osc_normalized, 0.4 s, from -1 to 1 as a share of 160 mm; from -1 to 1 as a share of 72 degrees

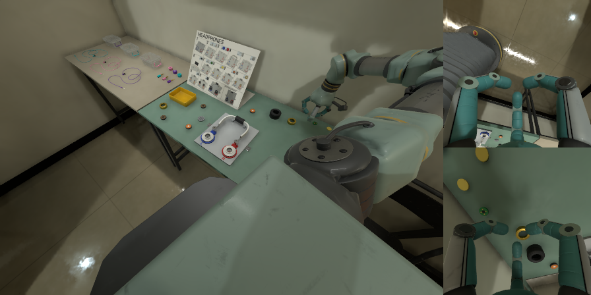R 192 -710 86, 0 1 -100, 67 74 1, 32, tips 0 -24 133, 21 12 133, -21 12 133. L 314 369 200, 0 0 -100, 42 91 0, 22, tips 0 19 133, 17 -10 132, -17 -9 133. Base. Head -41 55. Camera 76 -48 584, 43 -37 -82, -66 -75 0

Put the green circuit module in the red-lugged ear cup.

[-0.134, -0.304, -0.018, -0.004, -0.001, -0.060, 0.55, 0.000, 0.000, 0.000, 0.000, 0.000, 0.000, 0.000, 0.000, 0.000, 0.000, -0.002, 0.001, 0.000, 0.000, 0.000, 0.69, 0.000, 0.000, 0.000, 0.000, 0.000, 0.000, 0.000, 0.000, 0.000, 0.000, 0.000, 0.000, 0.000, 0.000]
